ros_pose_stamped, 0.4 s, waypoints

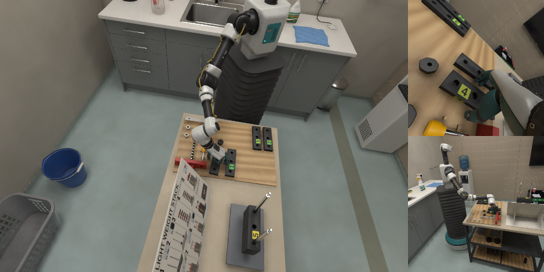R 466 -453 28, 7 -5 -100, 58 81 0, 74, tips 15 4 124, 24 95 124, 6 93 126, -10 40 66, -22 39 60. Base. Camera 967 -811 1048, -53 28 -80, 38 92 7
pose: {position: {x: 0.4662, y: -0.4525, z: 0.0283}, orientation: {x: 0.305, y: 0.951, z: -0.013, w: 0.042}}
gripper: {position: 0.0745}
thumb: {thumb_x: 0.0150, thumb_y: 0.0044, thumb_z: 0.1245}
index: {index_x: 0.0243, index_y: 0.0951, index_z: 0.1244}
middle: {middle_x: 0.0061, middle_y: 0.0926, middle_z: 0.1256}
ring: {ring_x: -0.0100, ring_y: 0.0401, ring_z: 0.0663}
little: {little_x: -0.0217, little_y: 0.0388, little_z: 0.0601}
base: {forward: 0.0000, left: 0.0000, turn_left: 0.000}

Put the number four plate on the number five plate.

pose: {position: {x: 0.4662, y: -0.4525, z: 0.0272}, orientation: {x: 0.305, y: 0.951, z: -0.014, w: 0.041}}
gripper: {position: 0.0624}
thumb: {thumb_x: 0.0150, thumb_y: 0.0084, thumb_z: 0.1245}
index: {index_x: 0.0242, index_y: 0.0855, index_z: 0.1258}
middle: {middle_x: 0.0065, middle_y: 0.0869, middle_z: 0.1255}
ring: {ring_x: -0.0100, ring_y: 0.0401, ring_z: 0.0665}
little: {little_x: -0.0209, little_y: 0.0390, little_z: 0.0597}
base: {forward: 0.0000, left: -0.0001, turn_left: 0.000}
